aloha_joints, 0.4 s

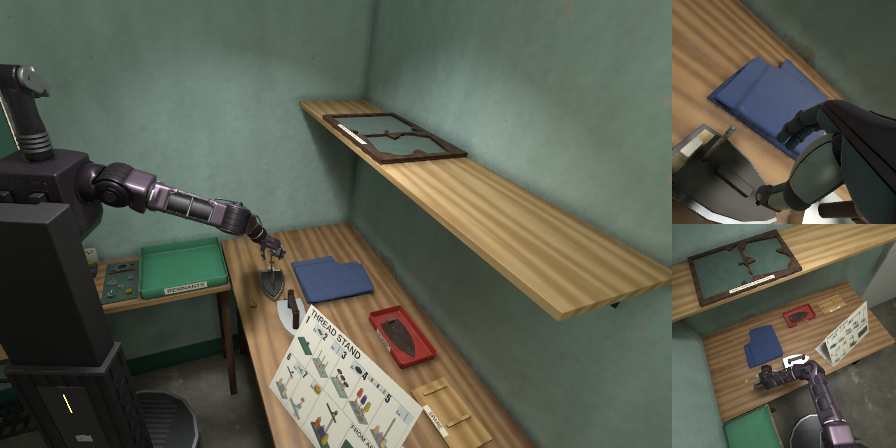R joints 11 71 -43 85 30 -61 106, 369 -530 149, 1 3 -100, 25 -97 -2, 47, tips 13 10 104, 19 69 105, 6 69 105, -8 34 56, -18 33 50. Torso joints 874. Base. Camera -844 -678 1048, 85 -7 -51, -3 -100 8
[0.184, 1.244, -0.744, 1.481, 0.525, -1.071, 1.856, 0.58, 0.013, 0.010, 0.104, 0.019, 0.069, 0.105, 0.006, 0.069, 0.105, -0.008, 0.034, 0.056, -0.018, 0.033, 0.050, 0.874, 0.000, 0.000, 0.000]

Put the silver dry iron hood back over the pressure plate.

[-0.089, 1.424, -0.802, 1.769, 0.143, -1.266, 2.361, 0.58, 0.013, 0.009, 0.104, 0.019, 0.069, 0.105, 0.006, 0.069, 0.105, -0.009, 0.034, 0.055, -0.018, 0.033, 0.050, 0.874, 0.000, 0.000, 0.000]
